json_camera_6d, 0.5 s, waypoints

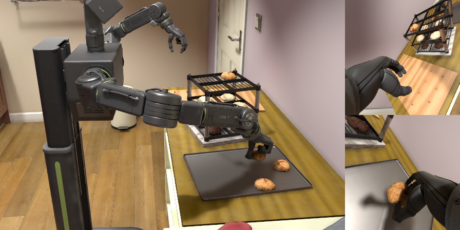R 292 144 1305, 1 92 39, 86 -21 47, 32, tips 13 9 92, 13 70 93, 6 37 56, -8 34 51, -17 33 46. L 21 -303 1779, 1 92 40, -95 -11 29, 33, tips 12 -17 105, 20 -62 105, 5 -62 105, -8 -34 55, -18 -33 50. Camera 1551, -1 -92 -39
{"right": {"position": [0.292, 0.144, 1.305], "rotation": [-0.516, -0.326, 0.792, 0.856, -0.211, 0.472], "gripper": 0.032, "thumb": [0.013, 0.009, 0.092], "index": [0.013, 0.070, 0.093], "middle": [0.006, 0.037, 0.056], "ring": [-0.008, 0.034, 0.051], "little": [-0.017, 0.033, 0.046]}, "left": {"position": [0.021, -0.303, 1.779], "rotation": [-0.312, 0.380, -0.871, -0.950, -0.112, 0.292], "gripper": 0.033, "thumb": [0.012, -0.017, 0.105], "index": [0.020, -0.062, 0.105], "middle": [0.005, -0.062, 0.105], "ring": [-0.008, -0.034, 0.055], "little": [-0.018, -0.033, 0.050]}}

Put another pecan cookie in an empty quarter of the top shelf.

{"right": {"position": [0.265, 0.017, 1.311], "rotation": [-0.603, -0.309, 0.736, 0.798, -0.241, 0.553], "gripper": 0.017, "thumb": [0.013, 0.013, 0.091], "index": [0.013, 0.065, 0.092], "middle": [0.006, 0.037, 0.057], "ring": [-0.008, 0.035, 0.050], "little": [-0.017, 0.034, 0.046]}, "left": {"position": [0.021, -0.303, 1.779], "rotation": [-0.312, 0.379, -0.871, -0.950, -0.111, 0.292], "gripper": 0.032, "thumb": [0.012, -0.018, 0.105], "index": [0.020, -0.062, 0.105], "middle": [0.005, -0.062, 0.105], "ring": [-0.008, -0.034, 0.055], "little": [-0.018, -0.033, 0.050]}}
